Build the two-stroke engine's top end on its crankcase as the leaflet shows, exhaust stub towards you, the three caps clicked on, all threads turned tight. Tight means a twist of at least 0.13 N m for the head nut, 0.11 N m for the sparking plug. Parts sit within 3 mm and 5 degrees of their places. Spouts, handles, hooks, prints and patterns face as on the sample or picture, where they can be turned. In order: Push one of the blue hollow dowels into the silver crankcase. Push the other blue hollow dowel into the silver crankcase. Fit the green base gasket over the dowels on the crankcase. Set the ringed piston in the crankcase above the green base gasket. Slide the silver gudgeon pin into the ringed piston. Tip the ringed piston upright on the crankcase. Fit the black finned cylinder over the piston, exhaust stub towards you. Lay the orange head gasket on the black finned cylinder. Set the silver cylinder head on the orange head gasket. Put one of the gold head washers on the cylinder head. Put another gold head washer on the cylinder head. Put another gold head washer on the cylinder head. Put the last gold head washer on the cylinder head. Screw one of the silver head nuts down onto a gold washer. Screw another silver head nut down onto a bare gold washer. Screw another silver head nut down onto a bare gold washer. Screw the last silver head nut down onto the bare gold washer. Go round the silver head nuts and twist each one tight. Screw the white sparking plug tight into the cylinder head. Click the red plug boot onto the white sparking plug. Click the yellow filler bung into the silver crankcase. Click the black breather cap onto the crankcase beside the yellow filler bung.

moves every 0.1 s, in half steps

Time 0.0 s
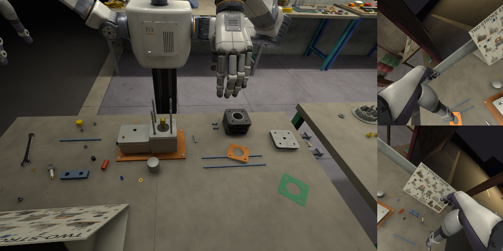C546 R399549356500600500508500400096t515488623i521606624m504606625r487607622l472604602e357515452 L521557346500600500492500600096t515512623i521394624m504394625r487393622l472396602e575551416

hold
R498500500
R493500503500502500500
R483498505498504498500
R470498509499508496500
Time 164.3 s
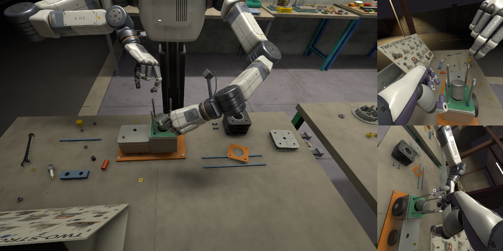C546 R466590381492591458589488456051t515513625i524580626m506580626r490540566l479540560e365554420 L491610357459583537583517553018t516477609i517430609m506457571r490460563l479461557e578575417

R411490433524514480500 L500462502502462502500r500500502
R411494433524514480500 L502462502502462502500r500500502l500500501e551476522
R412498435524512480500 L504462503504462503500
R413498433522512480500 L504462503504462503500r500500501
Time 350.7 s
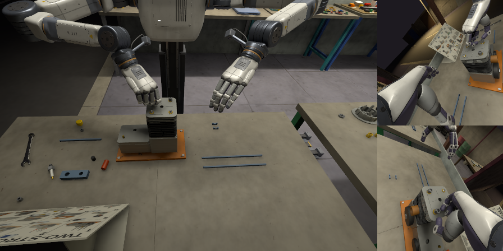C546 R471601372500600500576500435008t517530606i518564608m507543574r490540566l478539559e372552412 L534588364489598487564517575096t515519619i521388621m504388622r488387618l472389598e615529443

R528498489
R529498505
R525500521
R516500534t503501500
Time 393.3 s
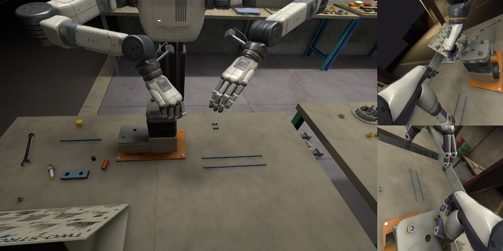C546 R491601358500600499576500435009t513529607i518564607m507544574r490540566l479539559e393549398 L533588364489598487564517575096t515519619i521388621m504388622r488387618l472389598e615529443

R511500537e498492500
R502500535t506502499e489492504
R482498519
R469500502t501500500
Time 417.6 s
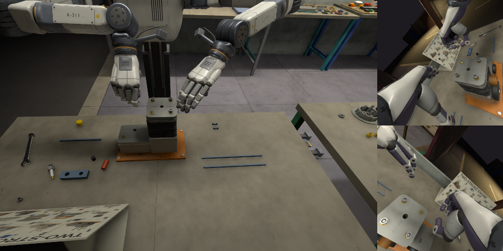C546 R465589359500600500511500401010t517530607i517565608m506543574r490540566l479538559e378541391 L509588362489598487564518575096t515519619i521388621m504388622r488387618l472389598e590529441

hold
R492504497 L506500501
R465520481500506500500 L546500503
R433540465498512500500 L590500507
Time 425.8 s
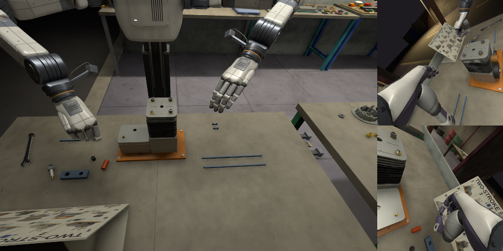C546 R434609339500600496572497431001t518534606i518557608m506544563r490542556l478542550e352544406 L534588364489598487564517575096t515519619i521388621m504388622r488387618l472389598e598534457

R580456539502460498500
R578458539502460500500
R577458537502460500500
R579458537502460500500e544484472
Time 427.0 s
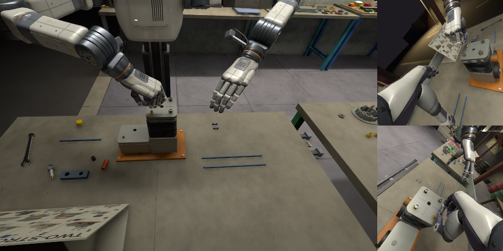C546 R475594360500600500600500504001t518534606i518557608m506544563r490542556l478542550e378544392 L534588364489598487564517575096t515519619i521388621m504388622r488387618l472389598e597533457

R498518500
hold
R500500500
hold
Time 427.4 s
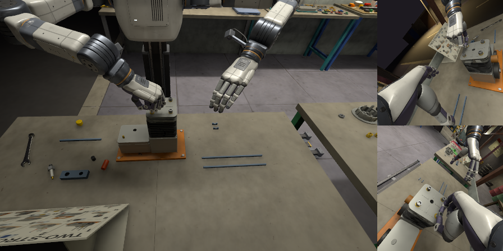C546 R475598360500600500600500508001t518534606i518557608m506544563r490542556l478542550e379546392 L534588364489598487564517575096t515519619i521388621m504388622r488387618l472389598e597533457

R500504498501500492500
R500508498503500486500
R498508500502500490500
R498508500501500496500
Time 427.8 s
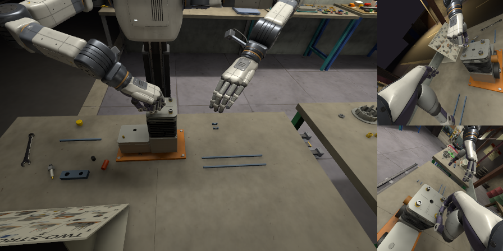C546 R475600359506600501599494508001t518534606i518557608m506544563r490542556l478542550e377549393 L534588364489598487564517575096t515519619i521388621m504388622r488387618l472389598e597533457

R500508500e496496501
R502508500e500500500
R500504500
hold
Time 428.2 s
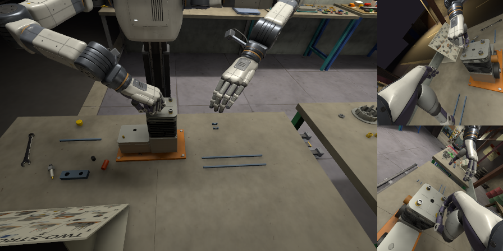C546 R475601359507600501599493508001t518534606i518557608m506544563r490542556l478542550e377550393 L534588364489598487564517575096t515519619i521388621m504388622r488387618l472389598e597533457

hold
hold
R500502500502530500500
R498502500504558501500e468466508
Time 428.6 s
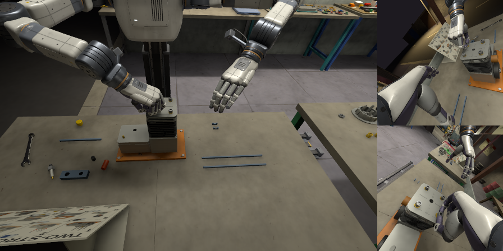C546 R475601359507600501600493501001t518534606i518557608m506544563r490542556l478542550e376549393 L534588364489598487564517575096t515519619i521388621m504388622r488387618l472389598e597533457

R498502500504570499500
R498502502504570499500e483470505
R498502502506568501500e489492504
R498502502506568501500
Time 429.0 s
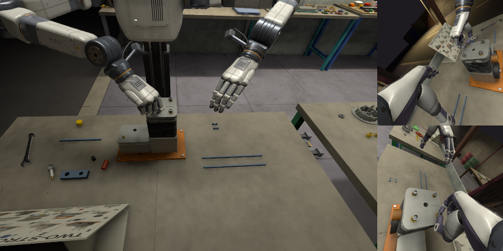C546 R475601359507600501588494452001t517535606i518557608m506544563r490542556l478542550e372543394 L534588364489598487564517575096t515519619i521388621m504388622r488387618l472389598e597533457

R498502502502546500500
R500502500500520500500
hold
hold
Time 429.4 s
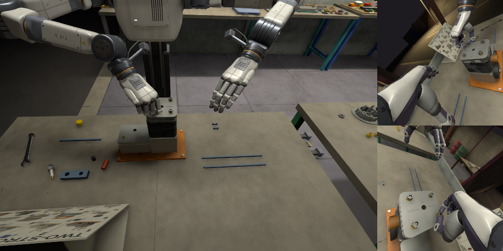C546 R474601359507600501576495435001t517535606i518557608m506544563r490542556l478542550e372543394 L534588364489598487564517575096t515519619i521388621m504388622r488387618l472389598e597533457

Rt501505498i501494497r500501500
Rt500502499i500498499
Rt500499500i500501500r500499500
Rt500497501i500503500r500499500
Rt500495501i499505500
hold
Rt500499500i499503500m500499504r500499502l500500502
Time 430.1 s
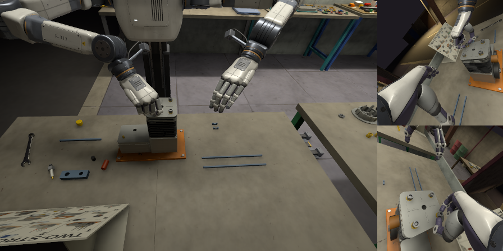C546 R474601359507600501576495435008t517530607i518562608m506544563r490542556l478542550e372543394 L534588364489598487564517575096t515519619i521388621m504388622r488387618l472389598e597533457

Ri500502500m500499507r500499506l500499503
Ri500501500m500499507r500499505l501498506
R491500492499500506500m500500506l501499503
R485502483499500514500m500500504r500500502l501498503
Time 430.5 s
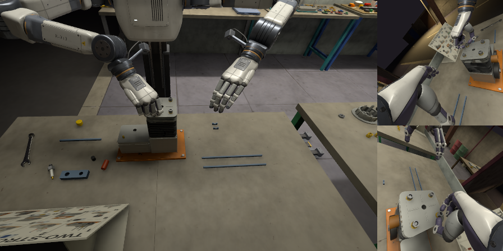C546 R474601359506600500576496435008t517530607i518564608m506543571r490541561l478540556e372543394 L534588364489598487564517575096t515519619i521388621m504388622r488387618l472389598e597533457

R499502482500500512500r500500502l501498503
R520500490r500500502
R527500507m500501501r500500502l500500502
R525500521r500500502
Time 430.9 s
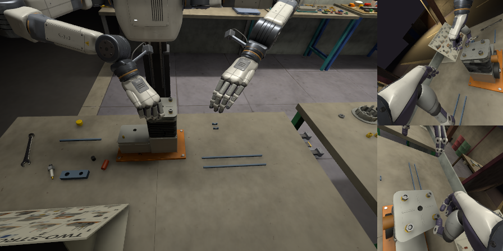C546 R475601356500600500576500435009t515530607i518564608m506543573r490540564l479538558e377542392 L534588364489598487564517575096t515519619i521388621m504388622r488387618l472389598e597533457

R517500532m500500501r500500502
R507500538t506501499
R493500529
R475500512
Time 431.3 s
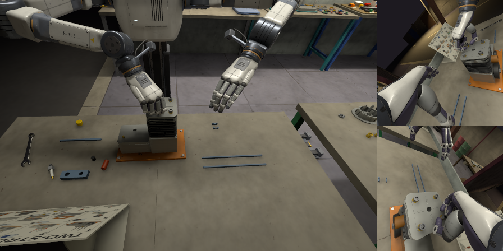C546 R476601363500600500576500435008t518530606i518564608m506543574r490540566l479539559e375542392 L534588364489598487564517575096t515519619i521388621m504388622r488387618l472389598e597533457

R469500492t499500500
R473500479500500500500
R483502468
R496502467i500496498
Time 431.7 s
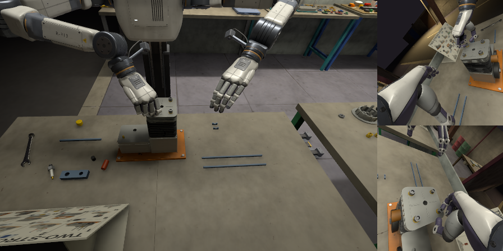C546 R471601359500600500576500435009t518530606i518565609m506543574r490540566l479539559e372542394 L534588364489598487564517575096t515519619i521388621m504388622r488387618l472389598e598533457

R517500477i500497499
R528498489i500499500
R529500505e526496491
R525500519e520496493 L502500500
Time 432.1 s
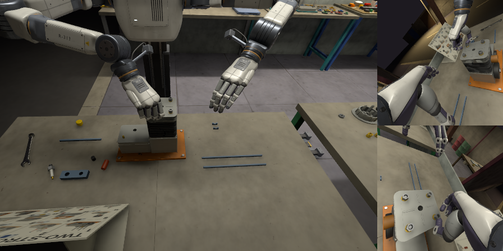C546 R475601356500600500576500435009t515529607i518563608m506543574r490540566l479539559e377542392 L534588364489598487564517575096t515519619i521388621m504388622r488387618l472389598e597533457

R517498532e507494497
R507500538t505502499
R493500527t506502499
R475500512t502501500
